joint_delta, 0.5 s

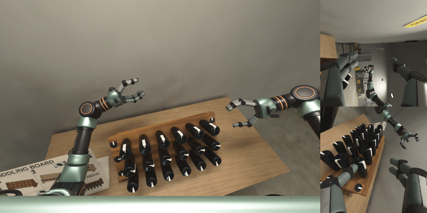R joints 8 59 91 121 -96 -52, 426 -329 414, -5 87 -48, 50 44 74, 74, tips 0 -46 145, 12 45 147, -12 44 147. L joints 7 14 104 104 -57 105, 551 101 473, 46 -87 17, -12 13 98, 73, tips 0 46 145, 12 -44 147, -12 -45 146. Torso joints 867. Base. Head 0 52. Camera 128 -1 862, 62 0 -78, 0 -100 0

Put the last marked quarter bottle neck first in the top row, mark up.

R497504501507502499501t500500500i500500500m500500500 L500500501500500500501t500500500i500500500m500500500 B500500500 E499500
